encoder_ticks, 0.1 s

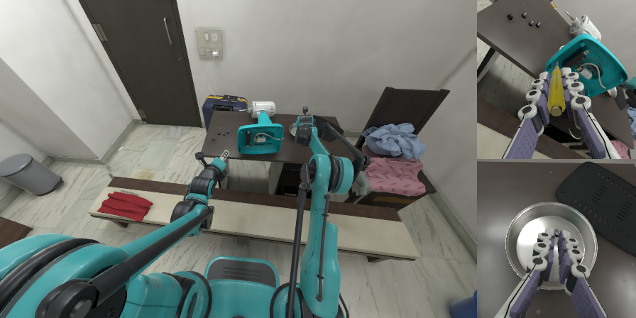R joints 6 59 113 -14 44 -161, 913 -309 87, 70 -24 -67, -32 -95 0, 6. L joints -6 1 146 3 24 57, 549 117 187, 91 -12 -41, 28 -55 79, 14. Torso joints 13. Camera 52 7 766, 64 6 -77, 9 -100 0
2113,2724,3336,1889,2543,219,6,1977,2055,3710,2078,2321,2694,14,13

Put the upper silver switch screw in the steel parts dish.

2113,2740,3331,1890,2543,219,0,1977,2055,3710,2078,2321,2694,0,14
